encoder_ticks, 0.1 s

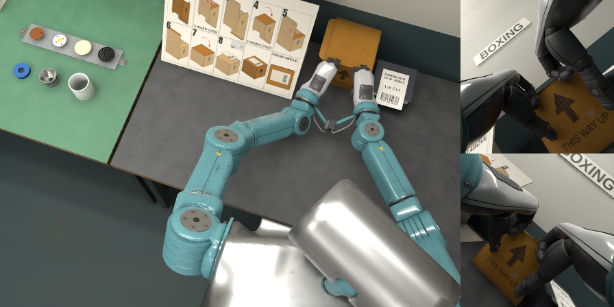R joints 41 0 -47 56 -56 -25 85, 665 3 922, 68 15 -71, 70 16 70, 34, tips 15 -17 121, 19 30 88, 6 33 85. L joints 56 10 -90 46 107 49 -36, 683 70 932, 87 -18 -47, -46 10 -88, 20, tips 12 11 123, 21 -28 85, 11 -20 74. Torso joints 370. Base. Camera -48 136 2102, 30 10 -95, 32 -95 0
2519,2044,1511,2688,1414,1763,3015,34,15,-17,121,19,30,88,6,33,85,2683,2166,1027,2568,3261,2605,1644,20,12,11,123,21,-28,85,11,-20,74,370,0,0,2048

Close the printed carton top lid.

2519,2045,1512,2685,1414,1761,3014,37,16,-17,121,19,30,88,7,38,95,2691,2126,1010,2474,3236,2584,1715,16,11,7,124,21,-27,86,11,-20,74,369,0,0,2048
